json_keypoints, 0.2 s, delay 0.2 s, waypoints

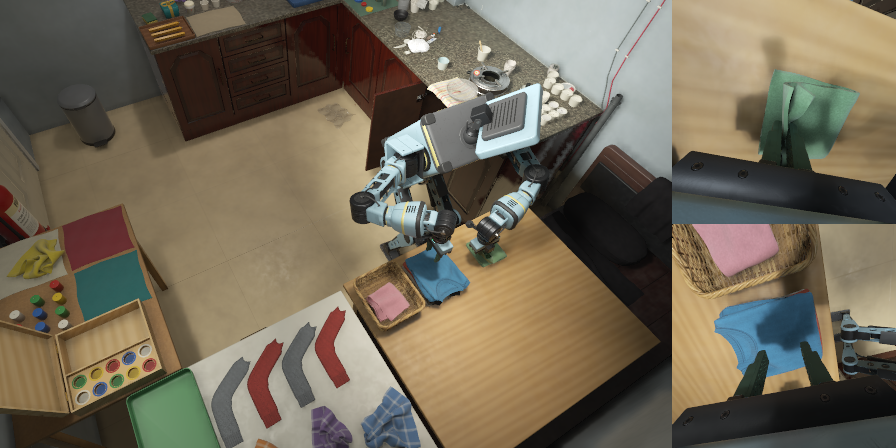R 471 -353 936, 0 1 -100, -100 1 0, 45. L 497 -89 799, 0 21 -98, 1 98 21, 8. Base. Camera 1038 -1097 2361, -49 27 -83, 45 89 3
{"right": {"points": [470.8, -354.2, 1055.6, 503.4, -353.6, 935.7, 438.3, -353.2, 935.6]}, "left": {"points": [496.7, -114.4, 916.2, 496.8, -74.8, 802.1, 496.4, -102.4, 796.0]}, "base": [0.0, 0.0, 0.000]}

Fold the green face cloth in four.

{"right": {"points": [469.1, -352.8, 1055.7, 502.7, -353.4, 936.0, 437.6, -352.9, 935.4]}, "left": {"points": [495.8, -120.5, 914.3, 495.8, -74.2, 801.6, 495.6, -115.5, 792.5]}, "base": [0.0, 0.3, 0.000]}
